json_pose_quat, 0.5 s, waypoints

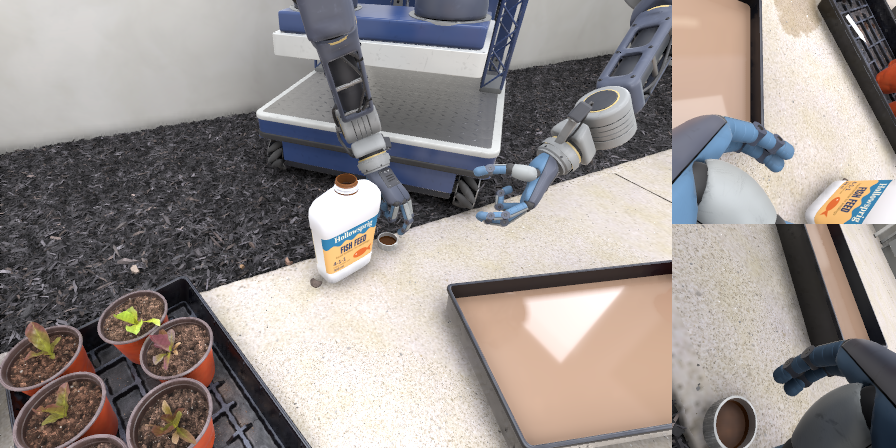R 461 114 65, 7 -3 -100, 43 90 0, 58, tips 13 4 105, 20 74 106, 5 74 105, -8 34 56. L 516 271 208, 21 -96 -20, -63 -29 72, 58, tips 13 -4 105, 20 -75 105, 5 -74 105, -9 -34 56. Camera 1055 223 545, -72 -28 -64, -36 93 0
{"right": {"position": [0.461, 0.114, 0.065], "rotation": [0.040, 0.220, 0.975, -0.009], "gripper": 0.058, "thumb": [0.013, 0.004, 0.105], "index": [0.020, 0.074, 0.106], "middle": [0.005, 0.074, 0.105], "ring": [-0.008, 0.034, 0.056]}, "left": {"position": [0.516, 0.271, 0.208], "rotation": [0.559, 0.748, -0.205, 0.293], "gripper": 0.058, "thumb": [0.013, -0.004, 0.105], "index": [0.020, -0.075, 0.105], "middle": [0.005, -0.074, 0.105], "ring": [-0.009, -0.034, 0.056]}}

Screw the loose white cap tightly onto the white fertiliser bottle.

{"right": {"position": [0.463, 0.114, 0.049], "gripper": 0.052, "thumb": [0.013, 0.006, 0.105], "index": [0.020, 0.072, 0.106], "middle": [0.005, 0.072, 0.105], "ring": [-0.008, 0.034, 0.055]}, "left": {"position": [0.516, 0.270, 0.209], "rotation": [0.559, 0.748, -0.206, 0.293], "ring": [-0.009, -0.034, 0.055]}}
